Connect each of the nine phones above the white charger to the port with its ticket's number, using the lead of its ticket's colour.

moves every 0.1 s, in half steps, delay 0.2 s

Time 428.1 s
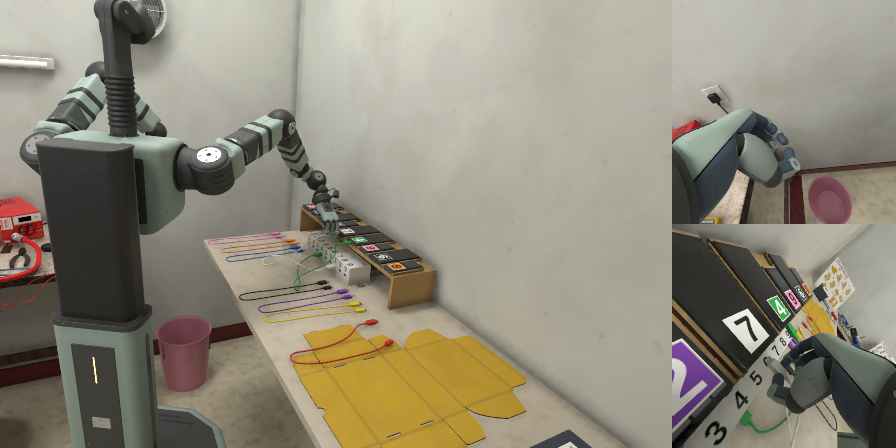C520 R509639597502600497549497413003t514527590i516548592m505538553r492536547e464546581 L351615659531587539578500437001t515470590i515451591m506464562r492466555e334523584

hold
hold
hold
hold
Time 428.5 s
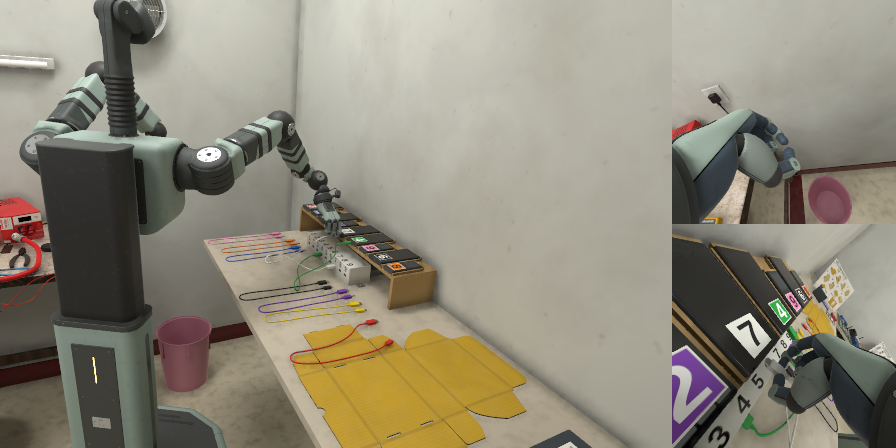C520 R510639597502600497549496413002t513528590i518547592m505538553r492536547e464547582 L351614659531587539578500437001t515470590i515451591m506464562r492466555e334523584

R497496499t504511495
hold
hold
hold
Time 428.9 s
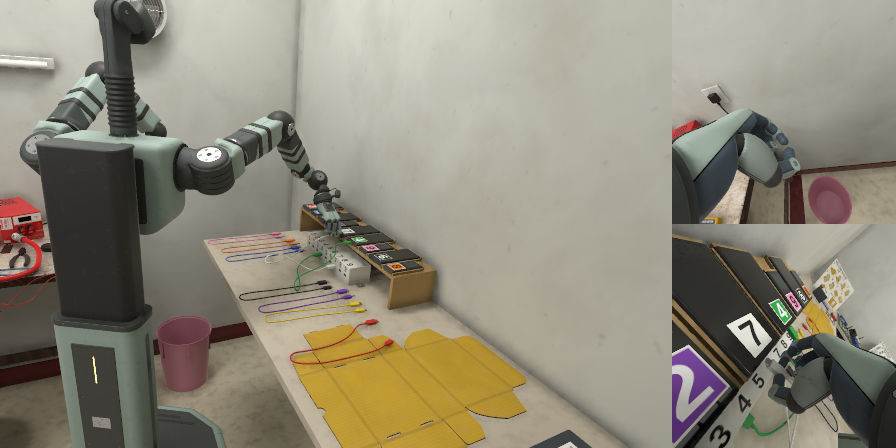C520 R510639598502600497549496413002t514528590i518547592m505538553r492536547e464547582 L351615659531587539578500437001t515470590i515451591m506464562r492466555e334523584

hold
hold
R497498497498508501500
R497498499494514502500
R497498499494516502500
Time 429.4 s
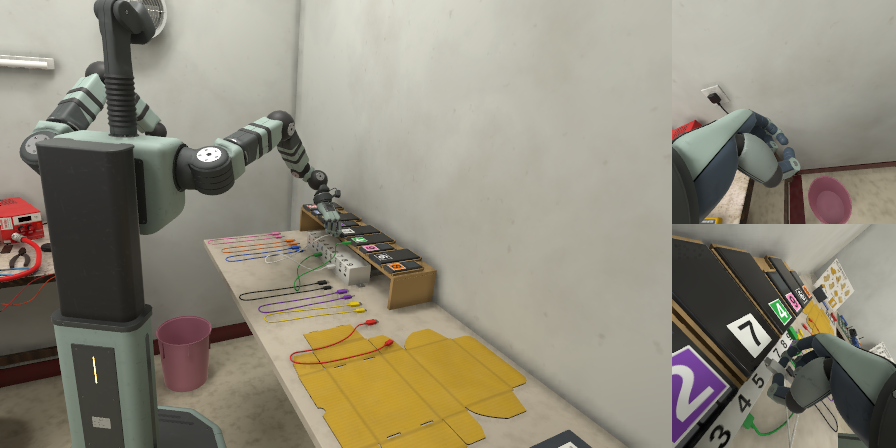C520 R510638598502600497549496413002t514528590i518547592m505538553r492536547e464547582 L351615659531587539578500437001t515470590i515451591m506464562r492466555e334523584

R497496499494516502500
R497496497494516502500
R497496499496514501500
R498496501498508501500
